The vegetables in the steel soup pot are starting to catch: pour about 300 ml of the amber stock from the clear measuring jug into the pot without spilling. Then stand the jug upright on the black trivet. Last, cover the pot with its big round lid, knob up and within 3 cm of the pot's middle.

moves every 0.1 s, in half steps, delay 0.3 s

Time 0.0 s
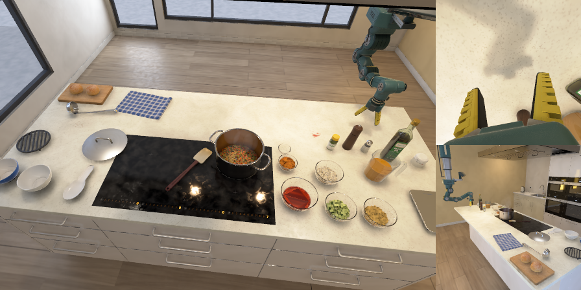C550 R726755515499600500570500429092e743720585

hold
B500495500
B500484500
B501468500
B502454500
B502445500
B501442501
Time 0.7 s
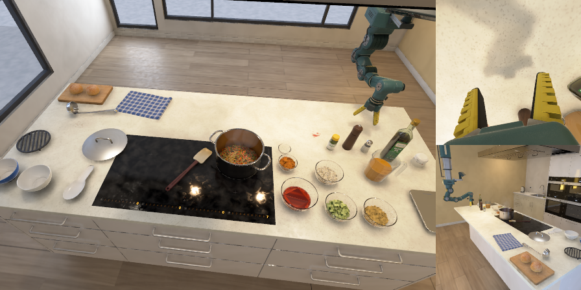C550 R723755516499600500570500429092e741720585

B501445501
B502454500
B501467500
B500483500
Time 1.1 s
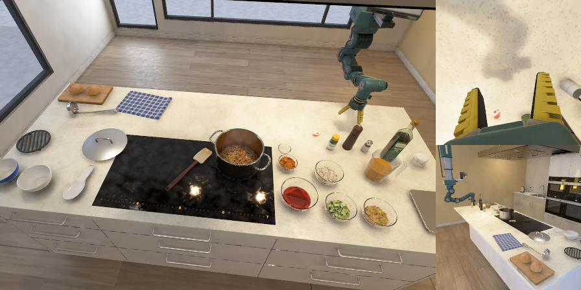C550 R699755519499600500570501429092e719720588

hold
hold
hold
hold
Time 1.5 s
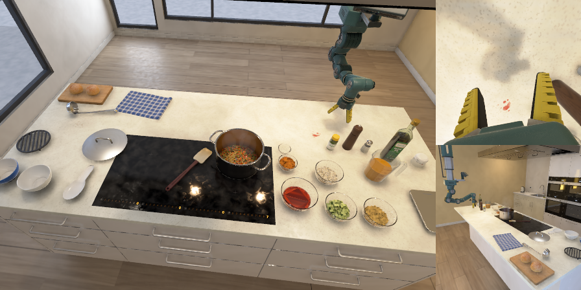C550 R687755520499600500570500429092e704720589

hold
hold
R500494500496502500492
R501488497490506499482
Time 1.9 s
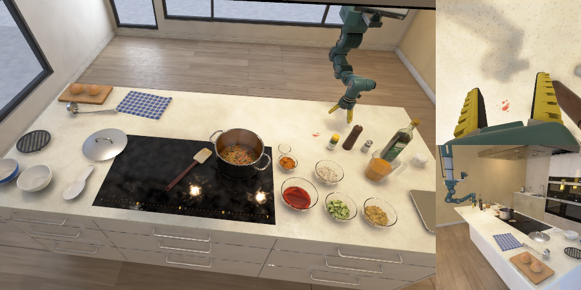C550 R688755520499600500570500429092e705720589

R501478495482512497500
R502468492474516495479
R506456487465522493500
R508446479461528489479
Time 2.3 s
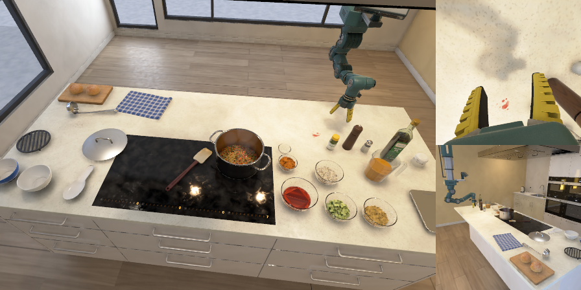C550 R688752519500600492567495426075e705721592

R513438467462532483500
R517436455466536478478
R523438442472538473500
R529440431480538467489
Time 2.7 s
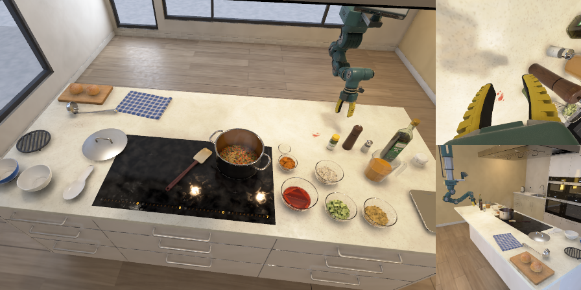C550 R689743516503595469553473420050e705721598

R533448419490540464500
R537454410498540462500
R540466404507538461500
R541474401512536462500
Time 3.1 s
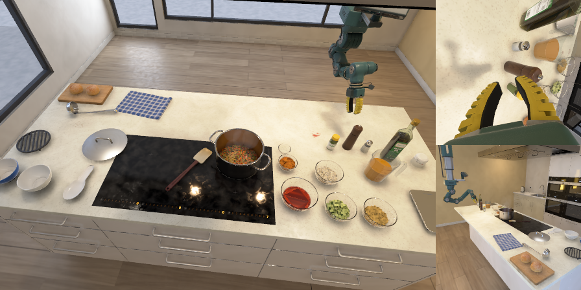C550 R695730503510587451521450416031e705720594

R543484400515536463500
R544492399518534464500
R546502398519534465500
R545508396518534468500
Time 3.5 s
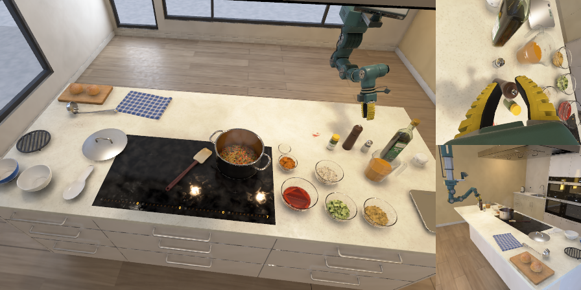C550 R703723482521586453483455412031e705712576

R544516402515534470500
R542518403513532471500
R539520416511528475500
R531518428507524480500
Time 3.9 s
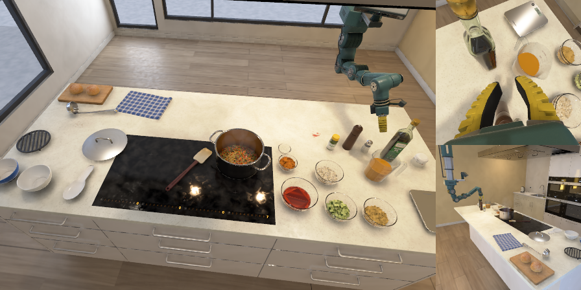C550 R713724461531586459453476415031e707701557

R523518449502518485500
R515514463501512490500
R508510481
hold
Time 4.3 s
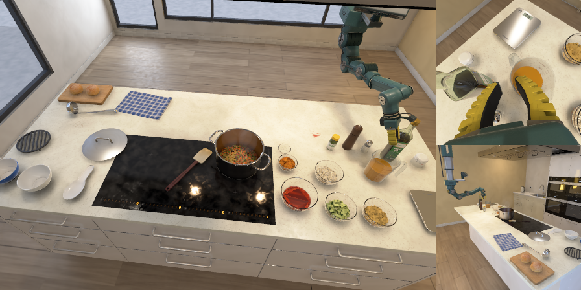C550 R721728444538583459434493425031e709691543

hold
hold
R500510500
R500520500
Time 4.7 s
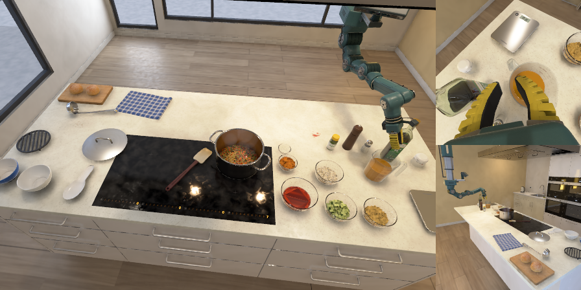C550 R722729441539582458432495427031e709688539

R501534502
R501544502
R501550502
R501548502
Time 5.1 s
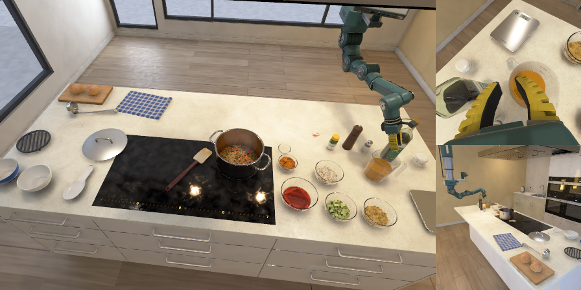C550 R722732440539582458432495427031e709690540

R500542500
R498538501
R497528499
R500518500
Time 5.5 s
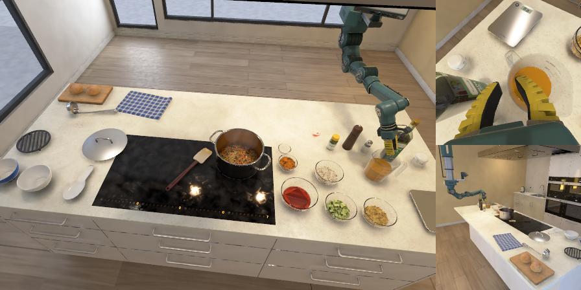C550 R722742441539582458432495427031e709694540

R500508500
hold
hold
hold
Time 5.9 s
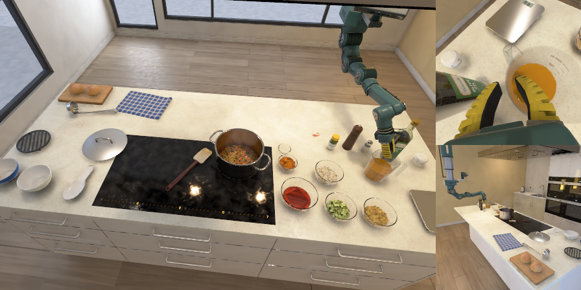C550 R722747441539582458432495427031e709697540

R500500500500500500469
hold
hold
hold
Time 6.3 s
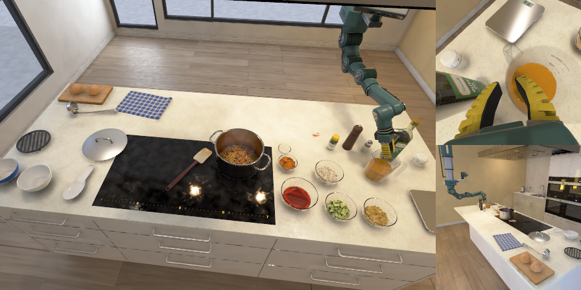C550 R722747441539582458432495427031e709697540

hold
R502500499
hold
hold
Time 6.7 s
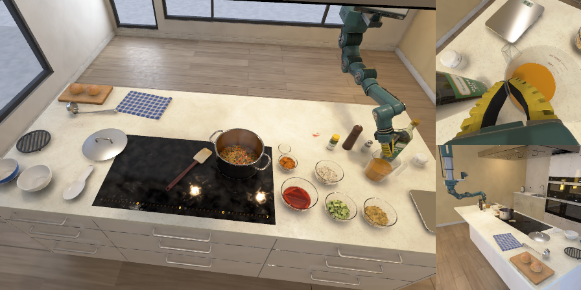C550 R722747441539582458432495427002e709697540

R502498499497500502500
R502496499495500503500
R502490499492500507500
R503484498489498509500
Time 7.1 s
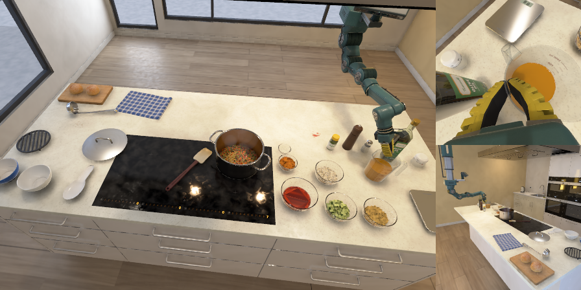C550 R722747441539582458431495427001e709697540

R503482498489498509500
R501484497492500507500
hold
hold
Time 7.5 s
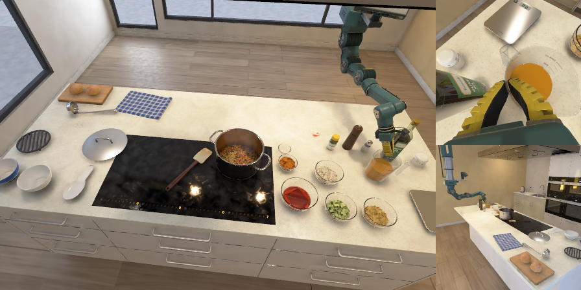C550 R723746441535582454432488428001e710699543

hold
R495494499497498502500
R488494500497496502500
R478492499497494502500
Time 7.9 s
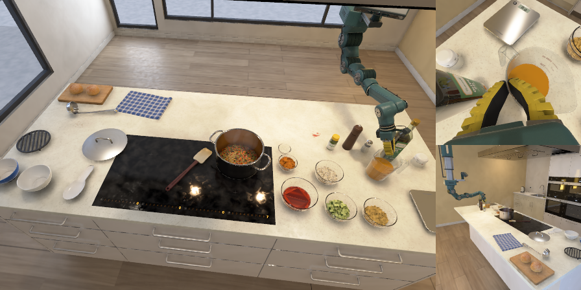C550 R723745441533582452432486428002e711700544

R471492501497492502500
R463492504497488502500
R457490507497486502500
R456488508495486503500
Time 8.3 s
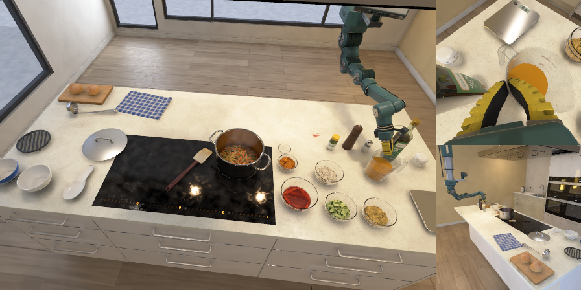C550 R720744441534581453435485426002e710700543

R457490510497488502500
R457496514498488501500
R457496514498486501500
R458494516497486502500
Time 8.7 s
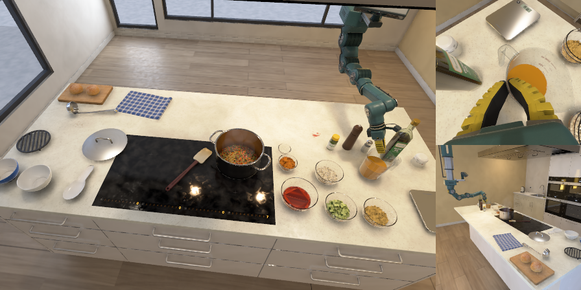C550 R711743443538581455442483420002e704699543

R459494517497488502500
R462496523498488501500
R462496523498488501500
R465496523498488501500
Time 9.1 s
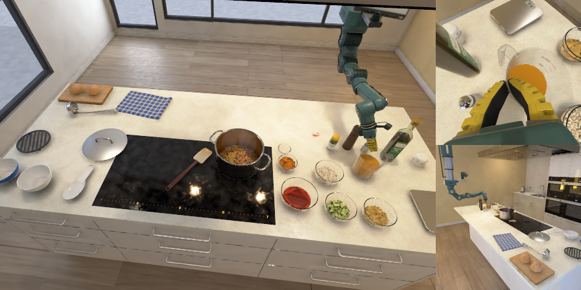C550 R702743447542581459451483415003e699699543

R465498523498488501500
R472500519502490499500
R478500513503494498500
R487504505505496497500
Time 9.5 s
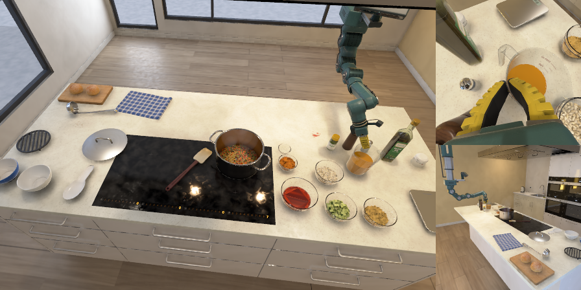C550 R694743452546581463458483411003e694700544

R493508504507498496500
R497512499510500497500
R498512501510500497500
R498508501e496496489
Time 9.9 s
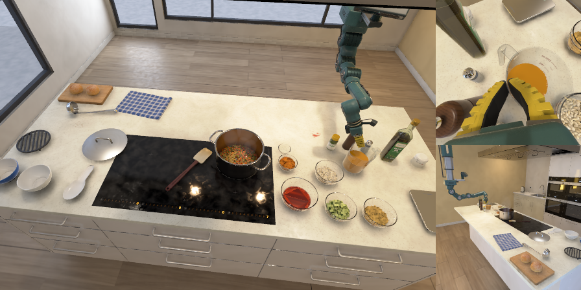C550 R690744455549581469462487408002e691698544

R498506501503500498500
hold
hold
hold
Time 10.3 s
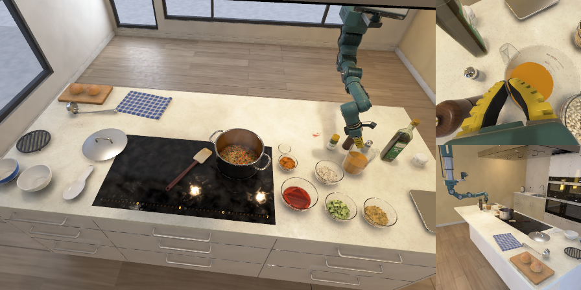C550 R690746455551582473462493408001e689696541

R499502498502502499524
hold
R500502500
R501502502
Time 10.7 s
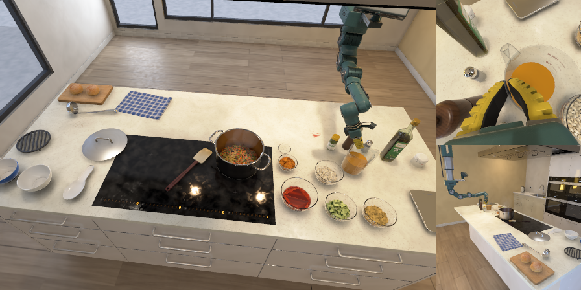C550 R690747455551582474462494408001e689695540

R501500502
R500490500
R500480500
R500464500
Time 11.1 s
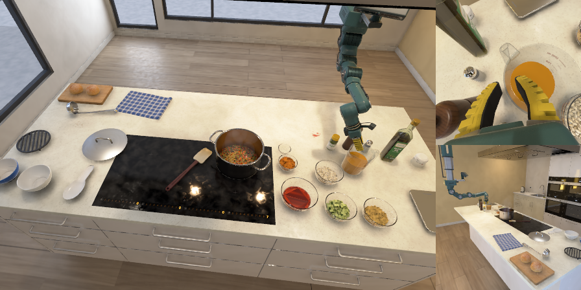C550 R690747455551582474462495408031e689695540

R500450500500500500493
R503444498501504502500
R507448496505510504500
R514460492509518507500
